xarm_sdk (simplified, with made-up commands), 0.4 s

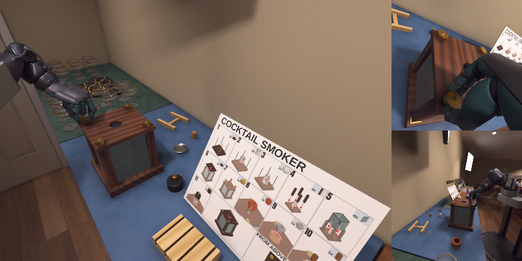R 642 395 1082, 0 -1 -100, 67 -75 0, 24, tips 15 26 122, 24 65 123, 6 65 122, -8 28 65, -17 31 56. Base. Camera 366 -294 1457, 65 52 -56, 61 -79 -2
arm.set_servo_cartesian([641.9, 395.2, 1081.7, 179.8, 0.3, 41.8])
arm.set_gripper_position(222)
arm.move_thumb(15.0, 25.9, 122.0)
arm.move_index(23.5, 65.3, 122.8)
arm.move_middle(6.2, 65.3, 122.4)
arm.move_ring(-7.6, 28.4, 65.0)
arm.move_little(-16.9, 31.2, 56.4)
base.move(0.0, 0.0, 0.0)

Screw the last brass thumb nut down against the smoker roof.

arm.set_servo_cartesian([641.7, 396.3, 1081.7, 180.0, 0.0, 93.3])
arm.set_gripper_position(297)
arm.move_thumb(14.4, 21.6, 121.5)
arm.move_index(23.6, 69.2, 122.9)
arm.move_middle(6.2, 68.9, 122.5)
arm.move_ring(-7.6, 28.4, 64.2)
arm.move_little(-16.5, 31.3, 56.7)
base.move(-0.1, -0.1, 0.0)
